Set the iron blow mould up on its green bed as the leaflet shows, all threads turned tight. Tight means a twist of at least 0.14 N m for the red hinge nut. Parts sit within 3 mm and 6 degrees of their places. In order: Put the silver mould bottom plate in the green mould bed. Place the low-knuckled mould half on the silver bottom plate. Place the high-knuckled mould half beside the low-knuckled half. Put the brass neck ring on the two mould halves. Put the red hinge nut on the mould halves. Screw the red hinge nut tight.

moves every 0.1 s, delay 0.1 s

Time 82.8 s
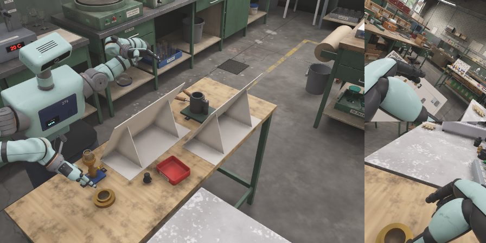C539 R415719437535584541572504430054t512494605i513584605m505536563e309670424 L464656542538520410408506462081t513510603i518411604m503411605e447683634

R504536503504488492500e505522493
R505529504502494496500e510515495
R505521505501498498500
R505513505
R503507504
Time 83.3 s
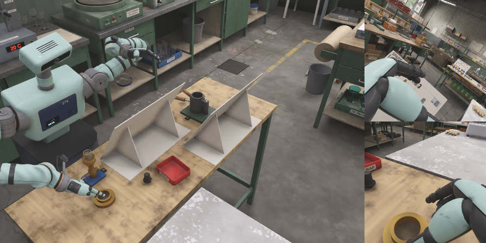C539 R418735439535579551582500443054t512494605i513584605m505536563e312680421 L464656542538520410408506462081t513510603i518411604m503411605e447683634

R500502502500500500500
hold
R499498500
hold
R503502502
R508508505
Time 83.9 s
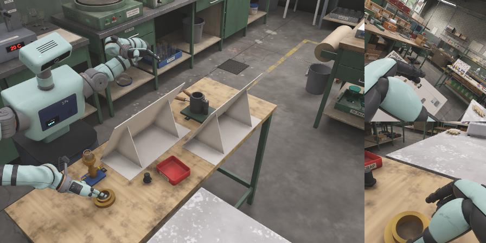C539 R418737439535579551582500443054t512494605i513584605m505536563e313681420 L464656542538520410408506462081t513510603i518411604m503411605e447683634

R509513506
R507516505
R503515503
R500512501
R499507501
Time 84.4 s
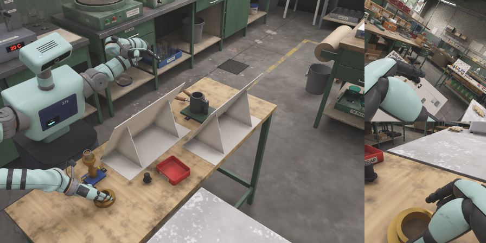C539 R423744441535579551582500443054t512494605i513584605m505536563e319686419 L464656542538520410408506462081t513510603i518411604m503411605e447683634

hold
hold
Rt500501500
Rt500505500i500496500
Ri500496500
Rt500504500i500497500
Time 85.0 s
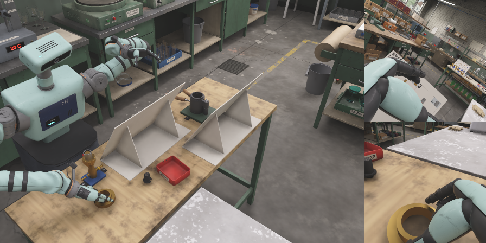C539 R423747441535579551582500443050t513497605i513581606m505536563e319688419 L464656542538520410408506462081t513510603i518411604m503411605e447683634

Rt500504500i500501499
Rt500504500i499503499
Rt500504500i499507498
Rt500504500i500508498
Rt500504500
hold
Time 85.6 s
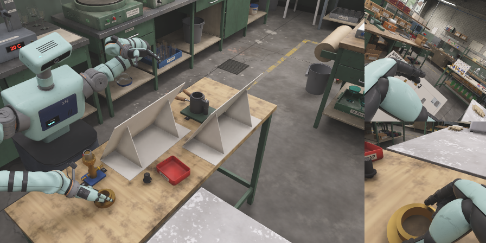C539 R423747441535579551582500443043t513504605i513581606m505536563e319688419 L464656542538520410408506462081t513510603i518411604m503411605e447683634

Rt500503500
Rt500503500i500498500m500500499
Rt501511500i500489502m500500498
Rt501520498i500480502m500500497
Rt502524497i501480500m500500497
Rt501523497i501482500m500500497
